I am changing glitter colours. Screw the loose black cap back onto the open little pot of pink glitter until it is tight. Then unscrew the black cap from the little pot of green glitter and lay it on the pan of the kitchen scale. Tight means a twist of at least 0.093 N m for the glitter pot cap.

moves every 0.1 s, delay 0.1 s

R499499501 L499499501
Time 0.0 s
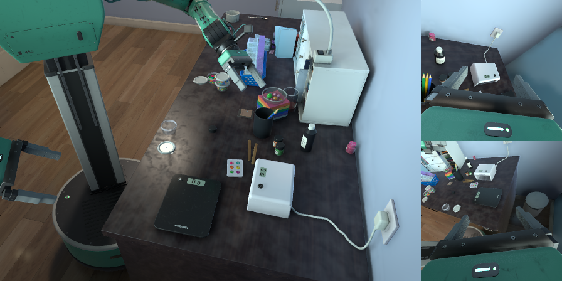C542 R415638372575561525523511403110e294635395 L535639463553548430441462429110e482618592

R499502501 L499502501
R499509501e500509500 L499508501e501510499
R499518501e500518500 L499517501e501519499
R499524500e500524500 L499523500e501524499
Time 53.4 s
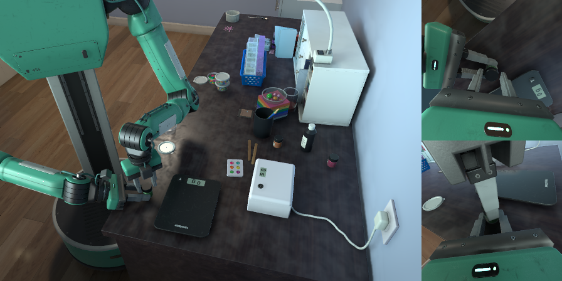C542 R449712420588540527529500404031e313680434 L449705419500600500591500542041e476677503

L499499501500558500500
L499499501500557500500
L499499501500557499500
L499499500500557499500
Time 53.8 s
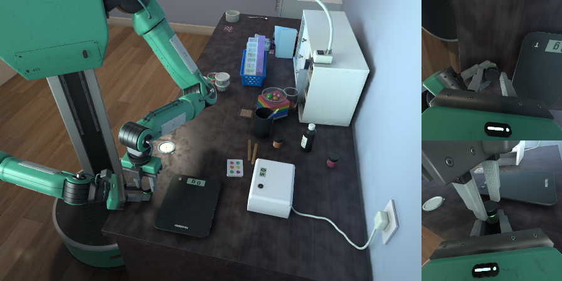C542 R449712420588540527529500404031e313680434 L449705419500600500592500461041e492668499

L499499500501557500500
L500499501501558500500
L500499501500558500500
L499499501500557500500
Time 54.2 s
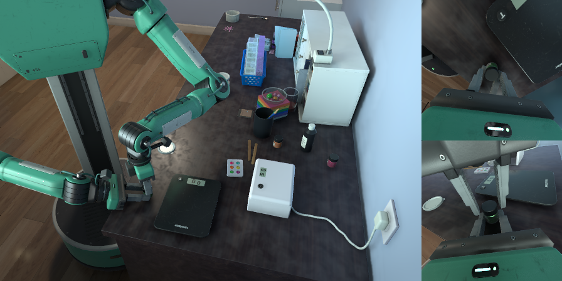C542 R449712420588540527529500404031e313680434 L449705419501600500533500406041e502659494

L499499500500557500500
L499499500500558500500
L499499501500557500500
L499499501500557500500
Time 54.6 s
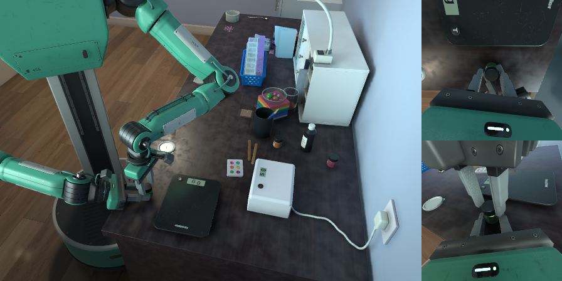C542 R449712420588540527529500404031e313680434 L449705419500600500453500412041e510650489

L499499500500557500500
L499499500500558500500
L499499501500558500500
L499499501500556500500
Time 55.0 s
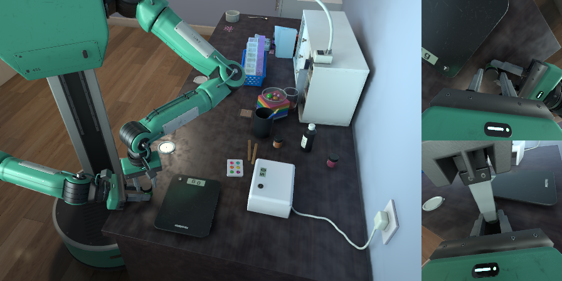C542 R449712420588540527529500404031e313680434 L449705419500600500403500476041e514642484

L499500500500551500500
L499500500500544500500
L499499501500527500500
L499499501
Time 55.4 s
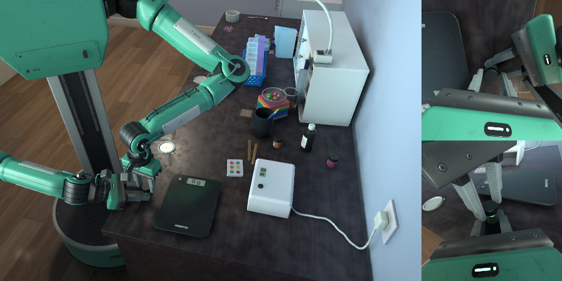C542 R449712420588540527529500404031e313680434 L449705419500600500412500548041e517635480

hold
L499499501500500500460
hold
hold
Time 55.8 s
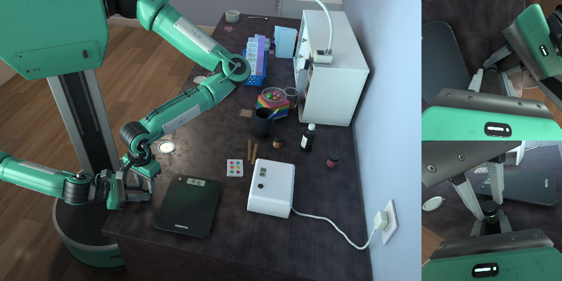C542 R449712420588540527529500404031e313680434 L449705419500600500417500555035e517635480

hold
L499499501500497500500
L499499501500482500500e497509505
L499499501500466500500
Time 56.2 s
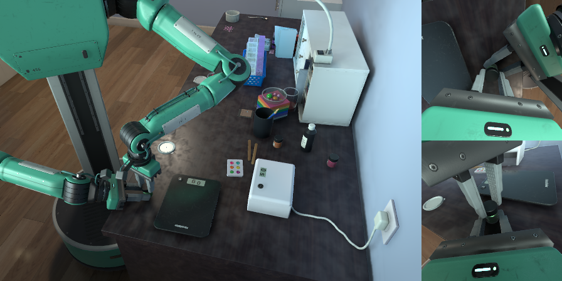C542 R449712420588539527530500404031e313680434 L449705419500600500416500554031e517635480

L499499501500453500500
L499499501500446500500
L499499501500443500500
L499499501500442500500
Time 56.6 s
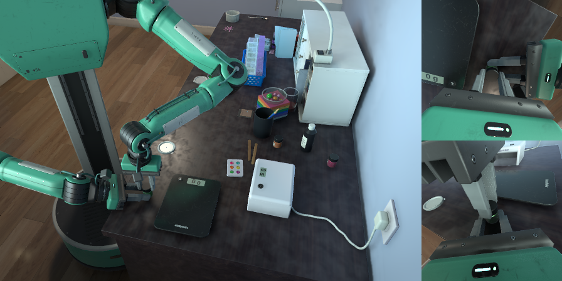C542 R449712420588539527530500405031e313680434 L449705419500600500400500496031e515641484

L499499501500442500500
L499499501500441500500
L499499501500441500500
L499499501500442500500
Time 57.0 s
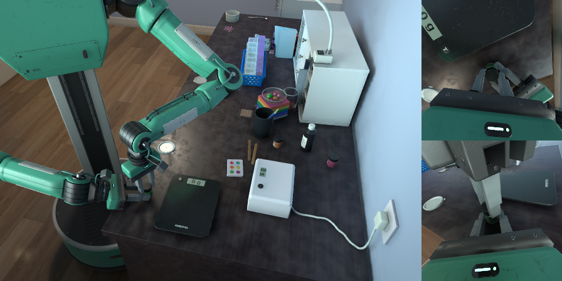C542 R449712420588539527530500405031e313680434 L449705419500600500428500431031e511648488

L499499501500442501500
L499499501500442501500
L499499500500442500500e479524512
L499499500500442500500
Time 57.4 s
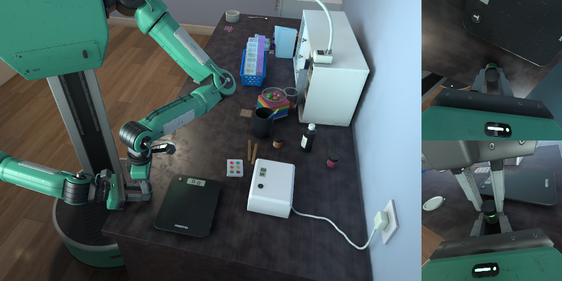C542 R449712420588540527530500404031e313680434 L449705419500600500514500401031e505656493

L499499501500442501500
L499499501500442501500
L499499500500442501500
L499499500500442501500
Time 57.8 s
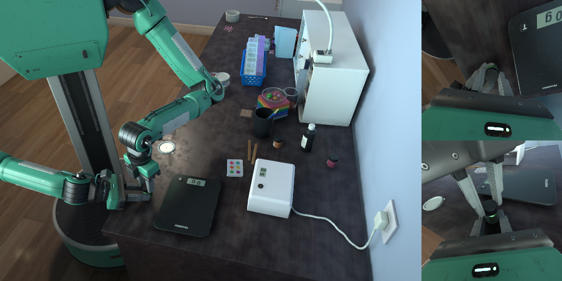C542 R449712420588540527530500404031e313680434 L449705419501600500582499443031e495666498

L500499500499443500500
L500499501499443500500
L500499501499442501500
L500499500499443501500
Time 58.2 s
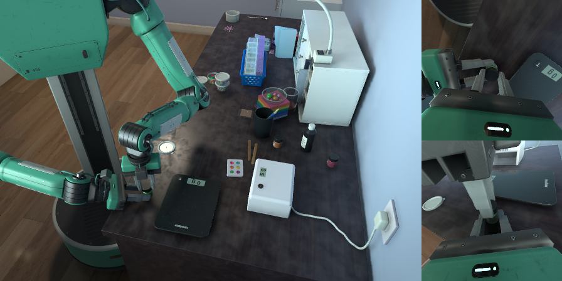C542 R449712420588540527529499404031e313680434 L449704419501600500597499523031e482675502

L500498500500443500500
L500498500500443500500
L500497501499448500500e461511502
L500497501499456500500e480505501
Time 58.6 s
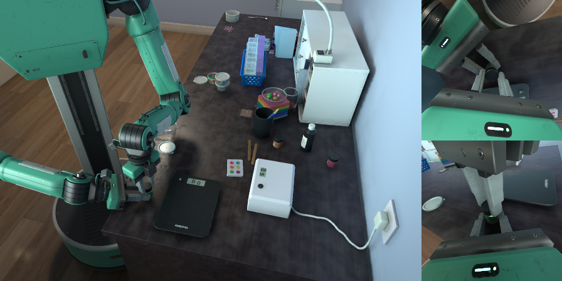C542 R449711420588540527529500404031e314680434 L449704419500600501549499587031e464682504

L500497501499474500500
hold
hold
hold
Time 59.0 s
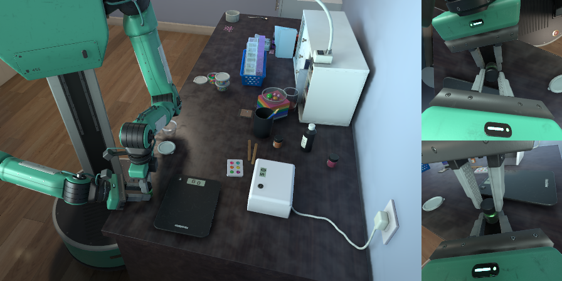C542 R449712420588540527529500404031e314680434 L449704419500600500509500600031e457684505

L500498500e511497497
L500495500e519495496
L501490500e528492493
R499499500500500500520 L503485499498501499500e532490492
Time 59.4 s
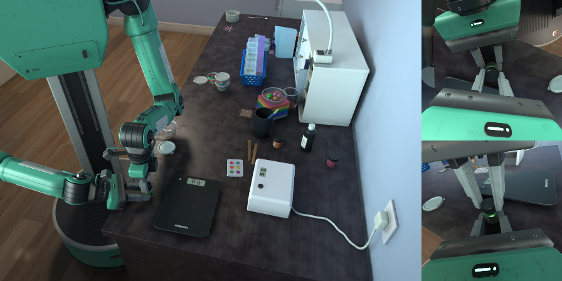C542 R449712420588540527529500404031e314680434 L449703419500600500509500600031e461683504

L511483494495502497500e529490495
R499499501 L519485489492503497500e522492498
R497498500 L529492484491504496500e522492502
R493497499 L538498481491505496500
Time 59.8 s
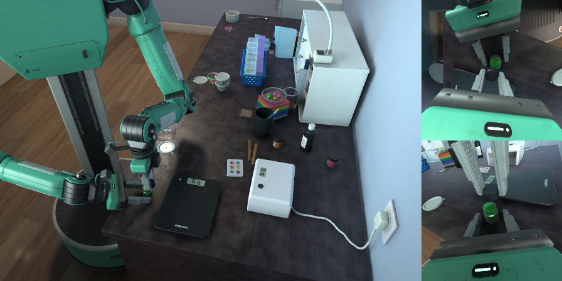C542 R449712420588540527529500404051e313680434 L454697416503600493511506599031e472679503

R488496497 L543503479496505498500
R483495496 L544507480501505500500
R476494494 L540511482506505501500
R470493492 L534513486509504503500
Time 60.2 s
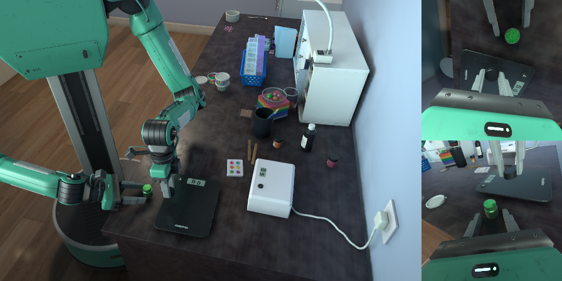C542 R445710418588540527529500404051e309680433 L471698408505599487518511598031e481675501

R465492490 L525514491509503503500
R463491490 L515513495507502502500
R465492491 L507511498504501501500
R469493492 L502507500
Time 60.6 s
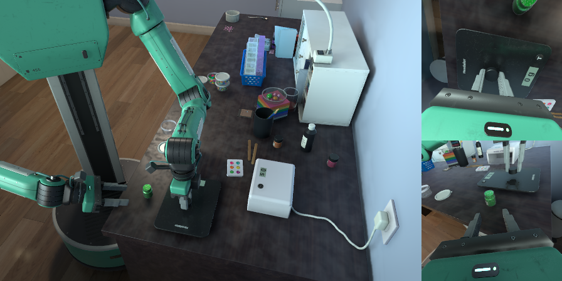C542 R431708414588540527529500404051e297677432 L483705403501600499522500597031e486671494

R477495494
R485496496
R492498498
hold
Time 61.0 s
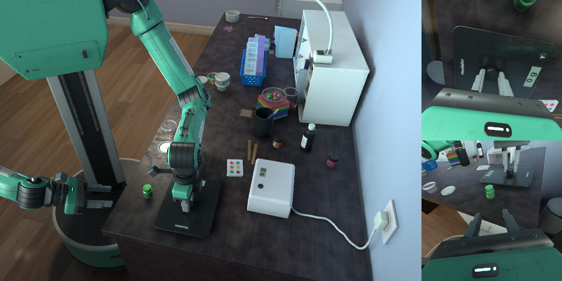C542 R421706411588540527529500404051e288674432 L483707403500600501523499597031e486671494

hold
hold
L499500501
R500499501 L499503501
L500504501
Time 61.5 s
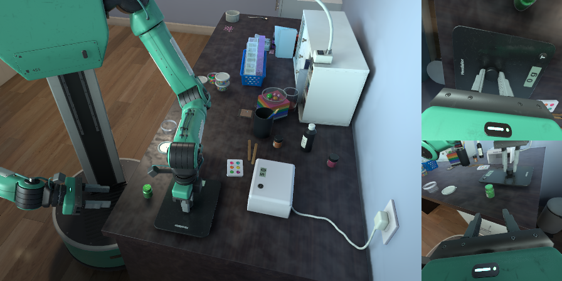C542 R420705411588540527529500404051e287673432 L483707403500600500523499597031e486671494

L500505500
L500504500
L500499501
hold
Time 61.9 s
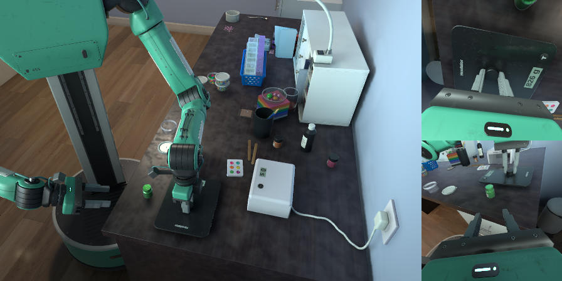C542 R420705411588540527529500404051e287673432 L483708403500600501522499597031e485671494

hold
L499499501
hold
hold
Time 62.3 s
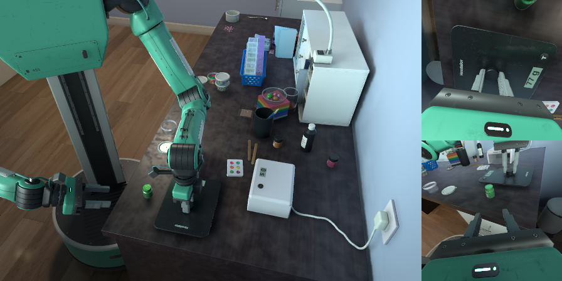C542 R421705411588540527529500404051e287674432 L483708403500600501522499597031e485672494

L500499500500500500521
hold
hold
hold
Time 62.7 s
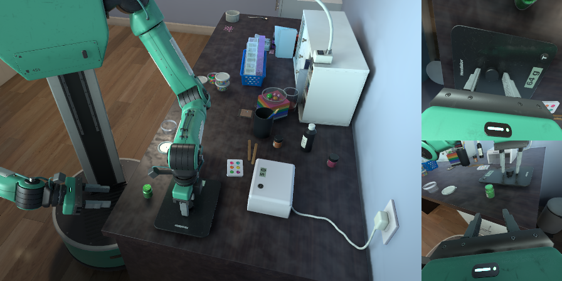C542 R421705411588540527529500404051e287673432 L483708403500600501522499597052e485671494

L499497501
L499494501
L497489502499501499500
L492484505498504498500
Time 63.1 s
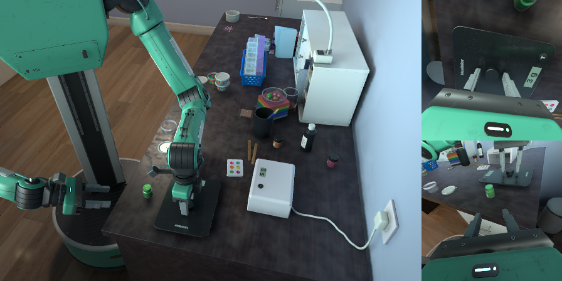C542 R421705411588540527529500404051e287673432 L483707403500600500523499597052e485671494

L483482509496508495500
L473483514494512492500
L465487518492515490500
L460490520492517488500
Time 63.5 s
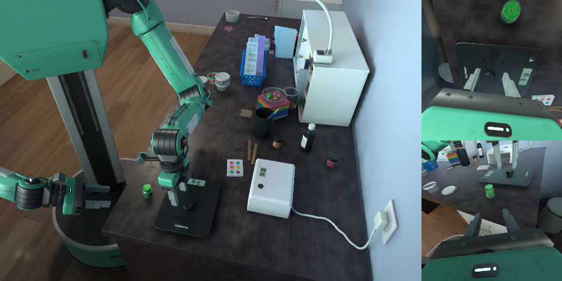C542 R421705411588540527529500404051e287673432 L475700407509599493535503593052e486672498

L458494520492518486500
L458497520493518486500
L461501519494516487500
L467503517495512489500
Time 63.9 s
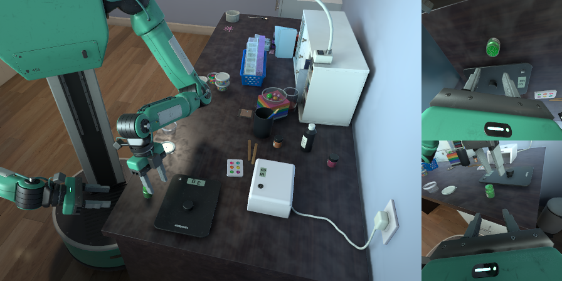C542 R420705411588540527529500404051e287673432 L457698415524594478559504581052e485673505

L475505513497509492500e498501504
L484505508499505496500e499500501
L492504503e499501500
L497502502500500500500
